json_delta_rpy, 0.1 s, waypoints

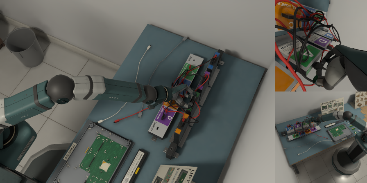R 565 -636 169, -2 -88 -47, 99 4 -12, 9, tips 18 30 107, 18 62 108, 6 45 63. Base. Camera -12 -760 1431, 36 26 -89, 46 -88 -7

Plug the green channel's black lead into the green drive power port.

{"arm": {"position": {"x": 0.5, "y": -0.2, "z": 0.3}, "rotation": {"roll": 0.5, "pitch": -0.2, "yaw": 0.0}, "grip": 0.00, "thumb": {"thumb_x": -0.5, "thumb_y": 5.0, "thumb_z": -3.2}, "index": {"index_x": 1.0, "index_y": -6.9, "index_z": -3.0}, "middle": {"middle_x": 0.0, "middle_y": 0.1, "middle_z": 0.0}}, "base": {"forward": 0.2, "left": 0.0, "turn_left": 0.0}}
